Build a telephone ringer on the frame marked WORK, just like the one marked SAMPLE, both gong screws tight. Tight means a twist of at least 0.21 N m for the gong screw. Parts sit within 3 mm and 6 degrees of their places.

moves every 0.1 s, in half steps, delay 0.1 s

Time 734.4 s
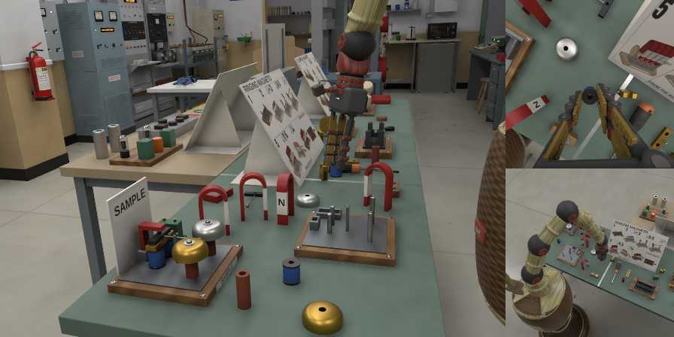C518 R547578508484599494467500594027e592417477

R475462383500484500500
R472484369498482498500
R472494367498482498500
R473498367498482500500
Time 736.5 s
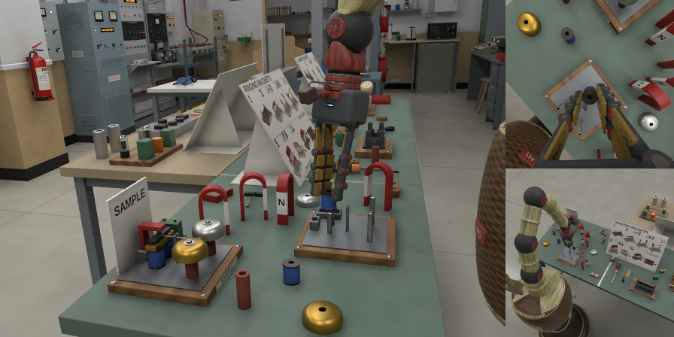C518 R531571440487599489439501579027e583408438

hold
R505504503
R507510505500498502500
R507514505
R505510503
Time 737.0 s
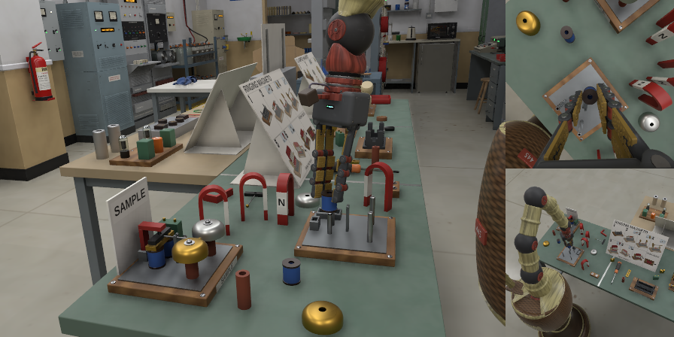C518 R532573440487599489438500579027e583409438

R504510501
R502512502
R502522502
R502530502
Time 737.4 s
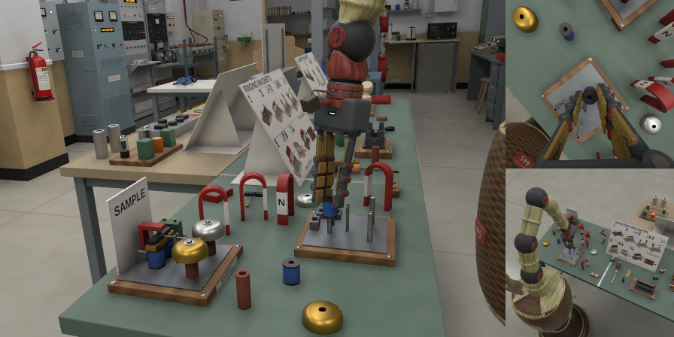C518 R532575440487599489438500578027e581411439

R502534502
R502530500
R502524502
R502514502
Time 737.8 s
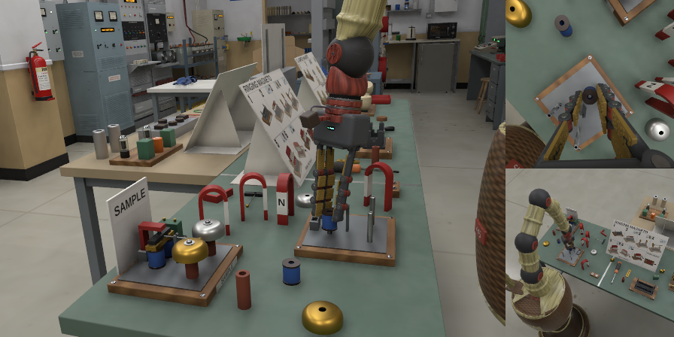C518 R532583440487599489438500578027e577416440

hold
hold
R502500500500500500510
hold
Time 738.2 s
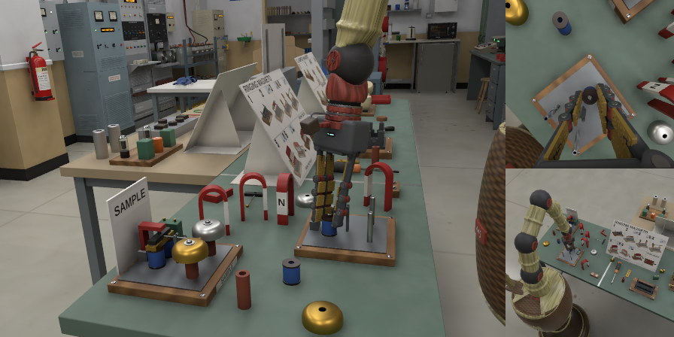C518 R532585440486599489438500578027e576418440

hold
hold
hold
hold
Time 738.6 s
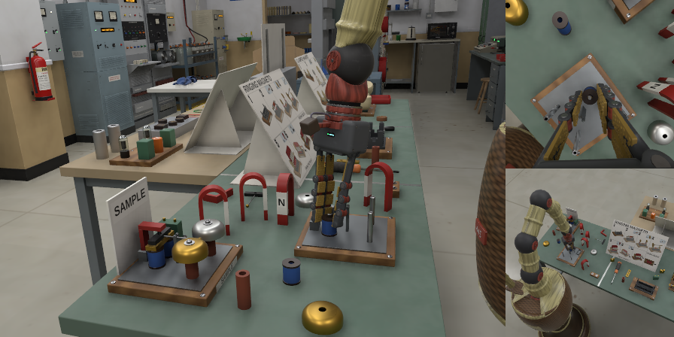C518 R532585440487599489438500578030e576418440

hold
hold
R504482501500500500514
R502468500498500502500
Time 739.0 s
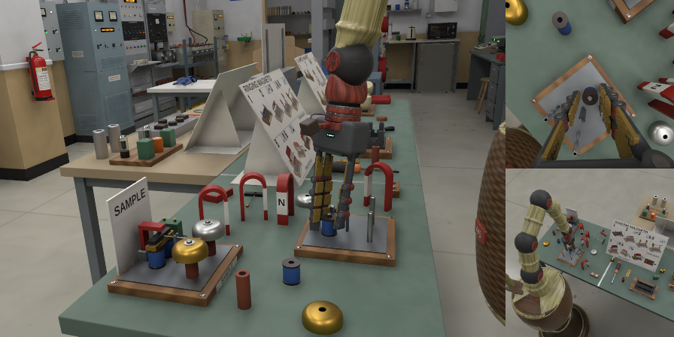C518 R532585440487599489438500578038e576418440

R493456485492500510500e528474497
R486454470484502520500
R474462450479502527500
R462474434476500531500
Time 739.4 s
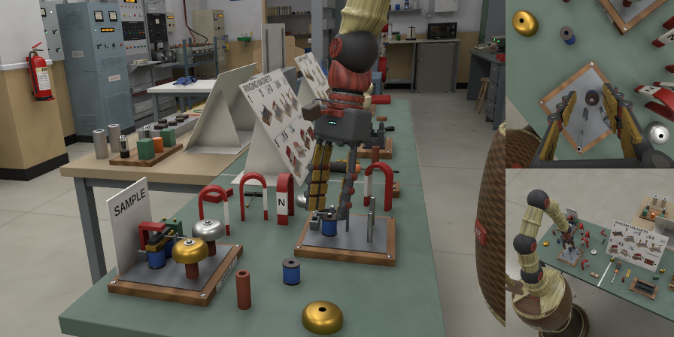C518 R530578437481597485438500579052e583414439

R453486420472500534500
R445492409469500539500
R442500405468502543500e506566487
R451512418469502541500
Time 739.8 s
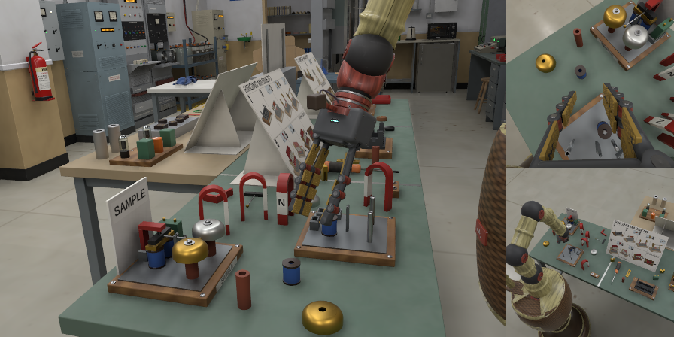C518 R521575422460586468438500579052e596422434

R462524442474502534500
R480526469481500526500
R496522491487500517500
R504514501492500510500
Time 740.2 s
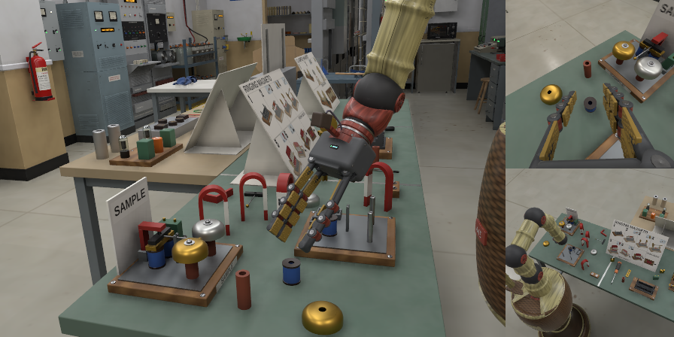C518 R513579409442569456439500579052e592435433

hold
hold
hold
hold
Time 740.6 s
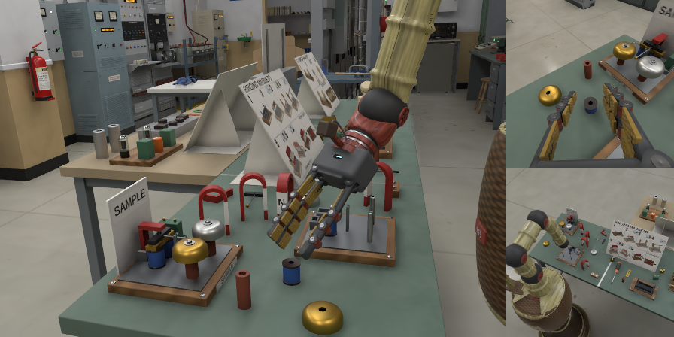C518 R513582409439564453439500579052e591439434

hold
R502510502
R505522503
R505534503
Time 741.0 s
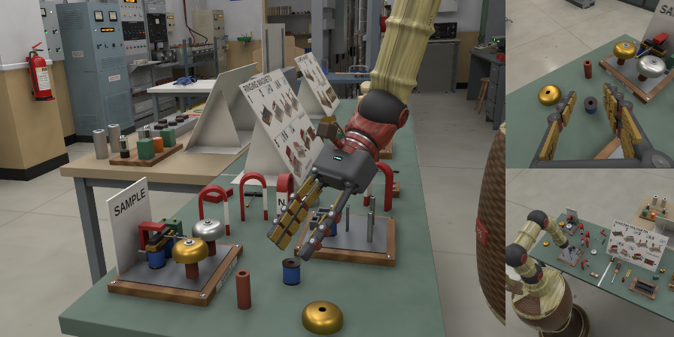C518 R513583409440565453439500579052e591439434

R503532504
R503528504
R503516504
R504508501
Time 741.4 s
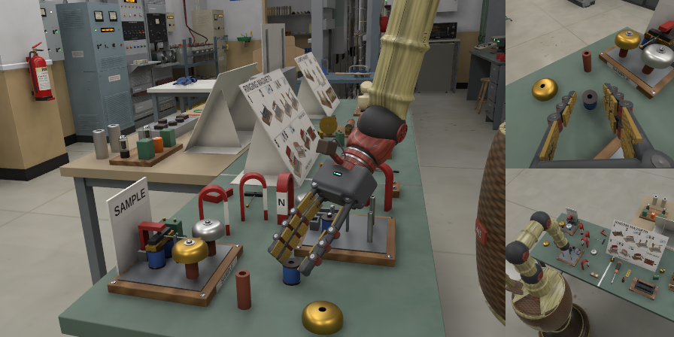C518 R513590409440564453439500579052e587445435

hold
hold
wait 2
R502496502500502500460
R502496502500500500460
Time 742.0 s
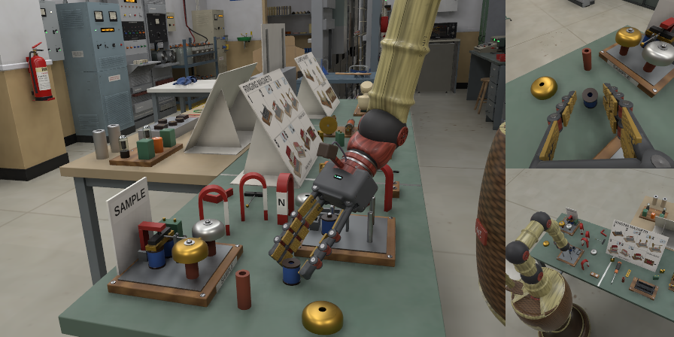C518 R513591409440564453439500579052e587446436

R502496502500500500460
hold
R502498502500500500460
R502498502500500500460
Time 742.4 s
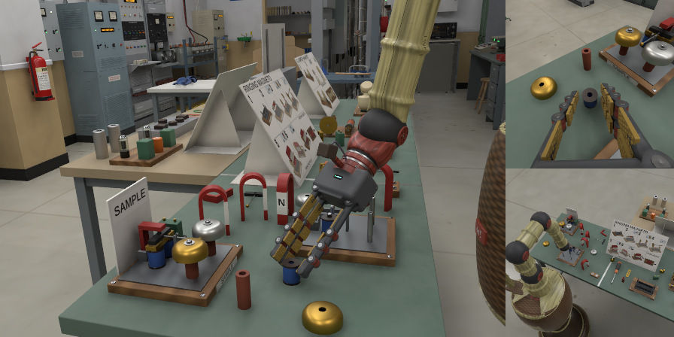C518 R513591409440565454439500579039e587446435

R502496502500500500465
hold
hold
hold
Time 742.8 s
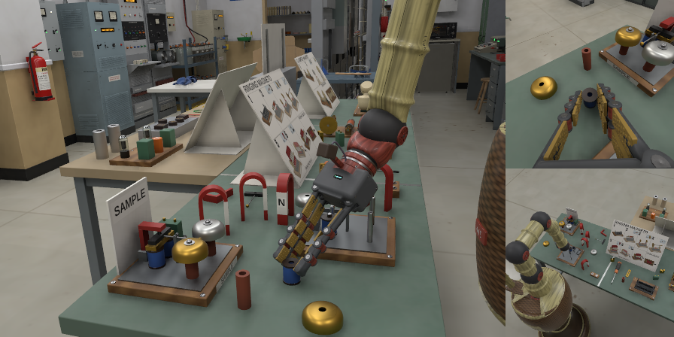C518 R513591409440565454439500579028e587446435

hold
hold
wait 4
R502484502
R502468502
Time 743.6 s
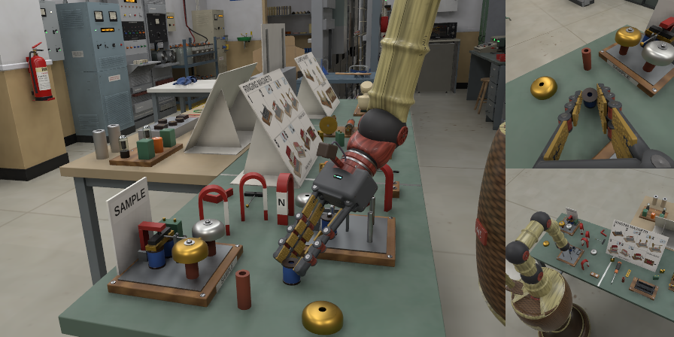C518 R513591409440565454439500579028e587446435

R502448502500492500500
R507438503502482500500
R513422526502472500500
R527420556502462498500
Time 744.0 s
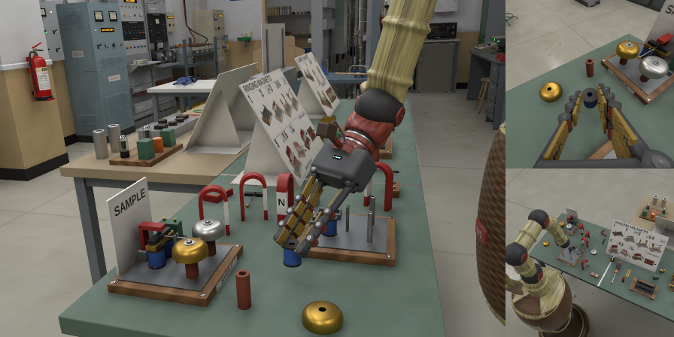C518 R514581409443565450434499575028e590439436

R545438591501454496500
R558468615501450496500
R564490626500450498500
R566498626498452498500
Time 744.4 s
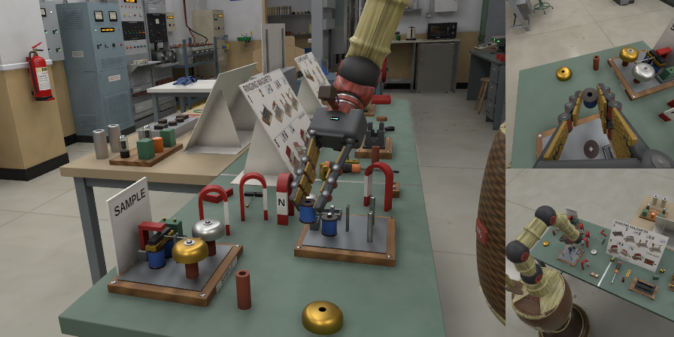C518 R521570424459567438417499555028e591430448

R561500612498456498500
R554502595498462500500
R538508566498472500500
R522512538498484500500
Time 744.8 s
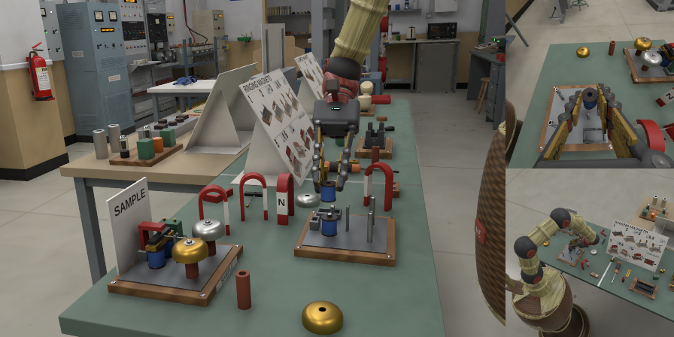C518 R533570449480565426403500526028e589434465

R511510514500492500500
R505502503500496500500
hold
hold
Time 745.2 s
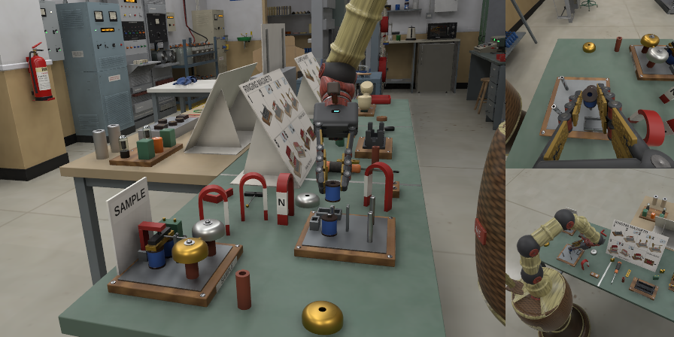C518 R535572452484564425402500520028e587437470

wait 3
R502498498
R501498496
hold
hold
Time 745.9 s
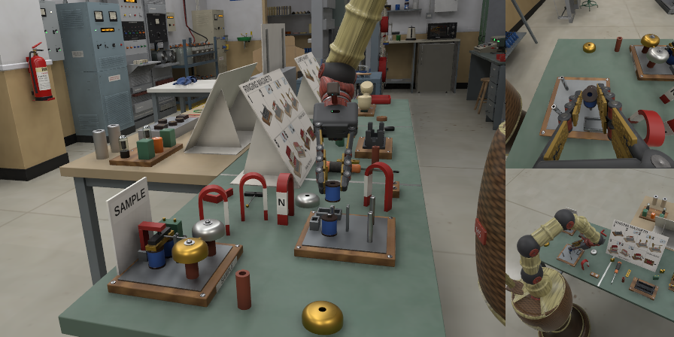C518 R535573452485564425402500520028e587438470

hold
R502504498
R501512496
R501514496
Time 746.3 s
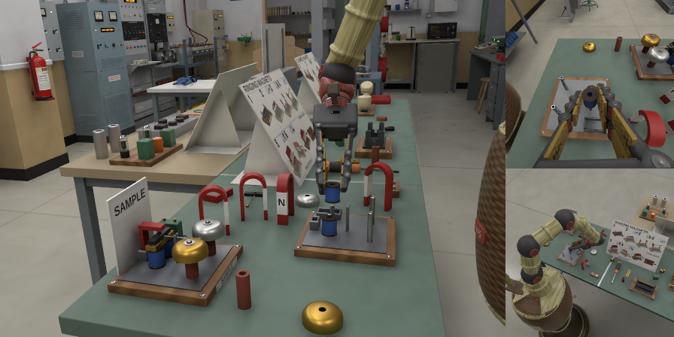C518 R535573452485564425402500520028e587438470

R502510498
R502510500
R502512498
R502522498502500500500
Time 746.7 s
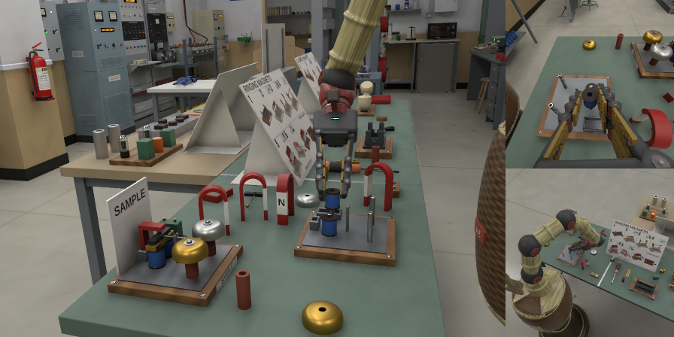C518 R535576451485564425402500520028e586440471

R502528498
R502534498
R502530500
R502524498
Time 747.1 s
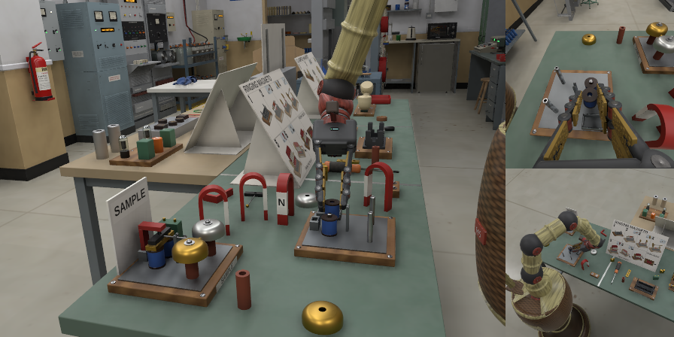C518 R535583451485564425402501520028e583444472

R502514498
R502506498
hold
hold
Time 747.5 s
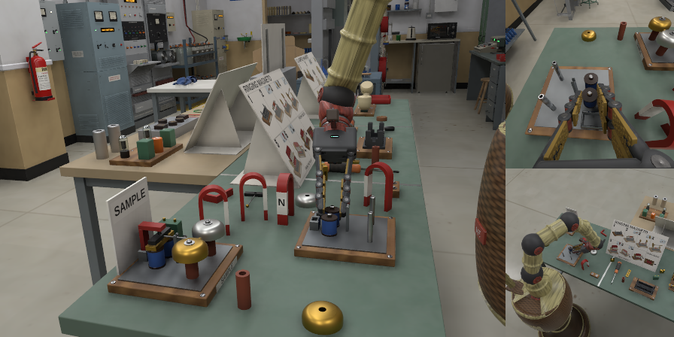C518 R535586451485564425402500520028e582447474

R502498498500502500510
R502498498500500500509
Re503506493
R502498498502500500500
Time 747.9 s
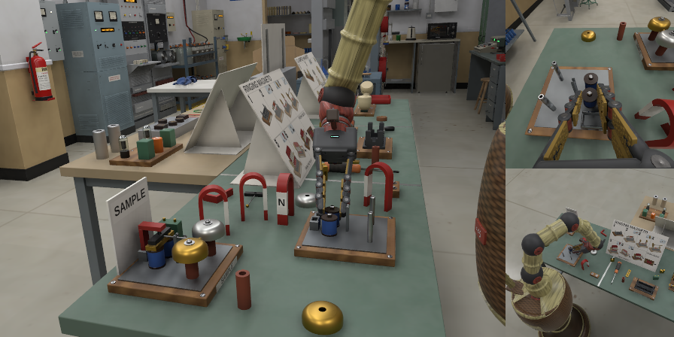C518 R535586451485564425402500520028e582447474

hold
hold
hold
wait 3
R502482500500500500539
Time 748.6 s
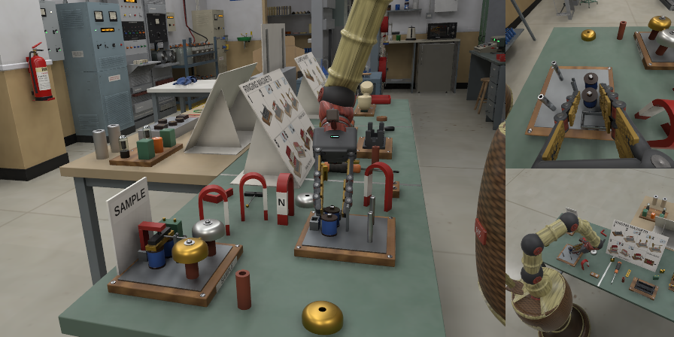C518 R535586451485565425402501521037e583447473

R502464500
R502438502506500499500
R505422507512500498500
R512418540517502495500
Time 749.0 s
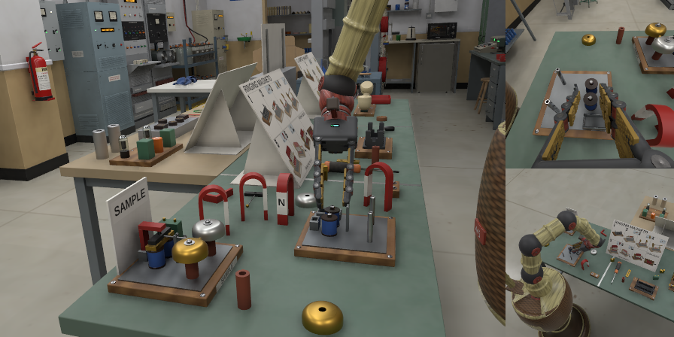C518 R535578452485566427402501521039e585442471

R523430577521502494500
R530456610521502494500
R535478626523500491500
R536494631523500491500
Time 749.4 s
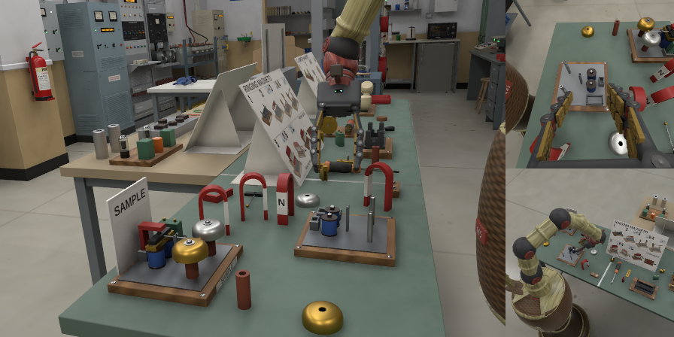C518 R539566468486577437403501523071e594429468

R536498629523502491500
R536500628523502493500
R536498628525502493500
R536498628525502493500
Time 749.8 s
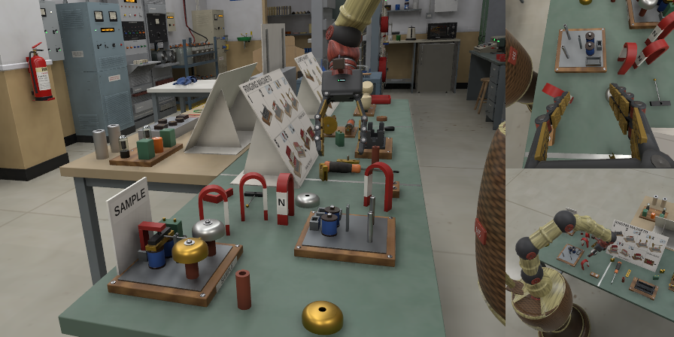C518 R546566494489586449403502524076e598428475

R536498629525502493500
R536500629525502493500
R536500629525502493500
R538500627525502493500
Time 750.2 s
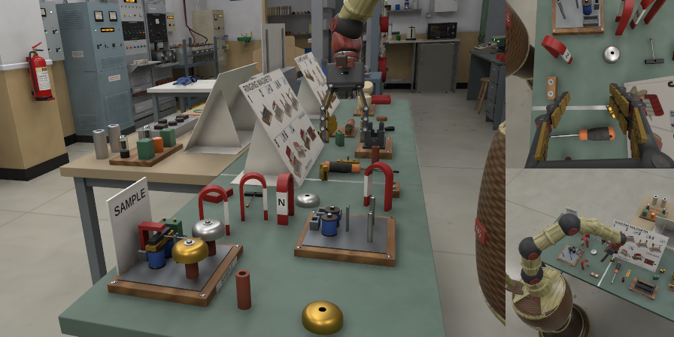C518 R552566517492592462404502526076e602429481

R538498629525502493500
R536500629527502493500
R536506628527502493500
R534526618526502495500
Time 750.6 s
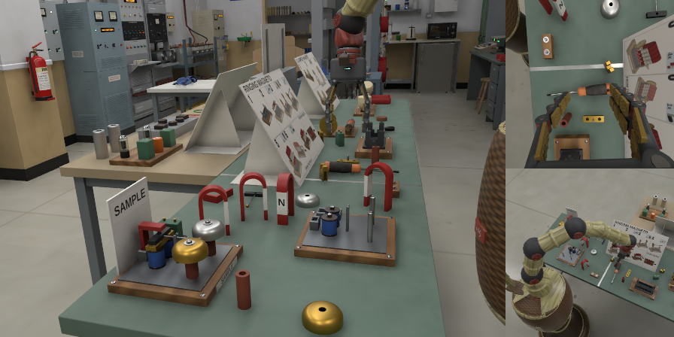C518 R560567546496598479404502529076e604432489

R531550604526502495500
R520570567524502495500
R508578529520502496500
R503566504516502497500
